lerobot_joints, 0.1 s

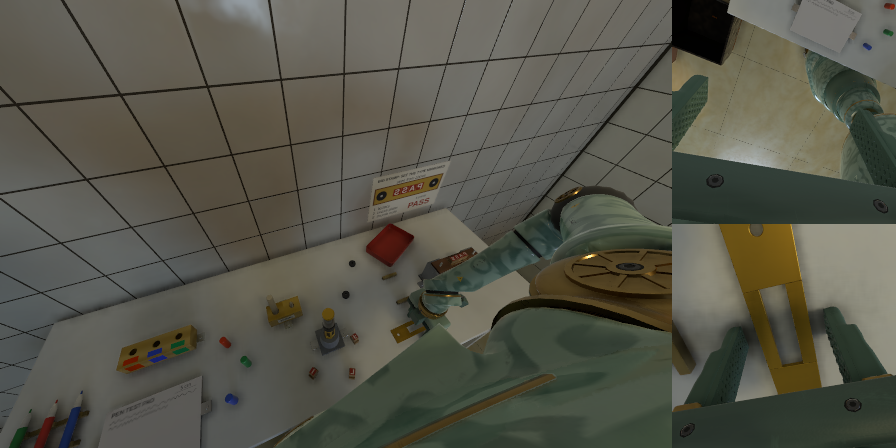R joints 50 73 -116 110 -156 45 -24, 195 -389 793, 1 -1 -100, -99 15 -1, 60. L joints 128 -11 72 80 -13 158 28, 341 457 1450, 0 0 -100, 0 -100 0, 110. Torso joints 448. Base. Head -31 45. Camera 103 -42 1487, 60 -37 -71, -52 -85 0
{"right_j1.pos": 50.2, "right_j2.pos": 72.9, "right_j3.pos": -116.1, "right_j4.pos": 110.5, "right_j5.pos": -156.3, "right_j6.pos": 45.3, "right_j7.pos": -24.2, "right_grip.pos": 54, "left_j1.pos": 128.3, "left_j2.pos": -10.7, "left_j3.pos": 72.4, "left_j4.pos": 80.0, "left_j5.pos": -12.8, "left_j6.pos": 157.8, "left_j7.pos": 28.2, "left_grip.pos": 100, "t1.pos": 447.8, "forward.pos": 0.0, "left.pos": 0.0, "turn_left.pos": 0.0, "pan.pos": -31.4, "tilt.pos": 45.3}

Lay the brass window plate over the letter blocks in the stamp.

{"right_j1.pos": 50.3, "right_j2.pos": 72.8, "right_j3.pos": -116.2, "right_j4.pos": 110.3, "right_j5.pos": -156.0, "right_j6.pos": 45.2, "right_j7.pos": -24.3, "right_grip.pos": 18, "left_j1.pos": 128.2, "left_j2.pos": -10.7, "left_j3.pos": 72.4, "left_j4.pos": 80.0, "left_j5.pos": -12.8, "left_j6.pos": 157.9, "left_j7.pos": 28.2, "left_grip.pos": 100, "t1.pos": 447.8, "forward.pos": 0.0, "left.pos": 0.0, "turn_left.pos": 0.0, "pan.pos": -31.3, "tilt.pos": 45.3}
